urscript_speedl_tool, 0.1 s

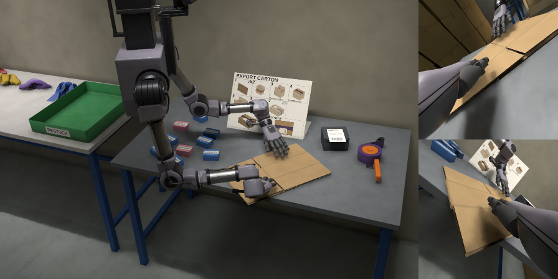R 132 1269 1501, 7 98 20, 33 -21 92, 29, tips 55 104 74, 30 143 97, 5 153 102, -20 145 97, -44 120 88. L 226 1269 1843, 8 98 -20, -34 21 92, 30, tips 55 -104 74, 30 -143 96, 5 -153 102, -20 -145 98, -44 -120 88. Base. Camera 2043, -4 54 84, 100 7 0

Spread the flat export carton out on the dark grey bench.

speedl(in_tool([0.002, -0.013, 0.053, 0.00, 0.00, 0.00]), a=5) # right
rq_move(179) # right
set_thumb([0.000, 0.000, 0.000]) # right
set_index([0.000, 0.000, 0.000]) # right
set_middle([0.000, 0.000, 0.000]) # right
set_ring([0.000, 0.000, 0.000]) # right
set_little([0.000, 0.000, 0.000]) # right
speedl(in_tool([0.001, 0.014, 0.063, 0.00, 0.00, 0.00]), a=5) # left
rq_move(177) # left
set_thumb([0.000, 0.000, 0.000]) # left
set_index([0.000, 0.000, 0.000]) # left
set_middle([0.000, 0.000, 0.000]) # left
set_ring([0.000, 0.000, 0.000]) # left
set_little([0.000, 0.000, 0.000]) # left
set_base([0.000, 0.000, 0.00])
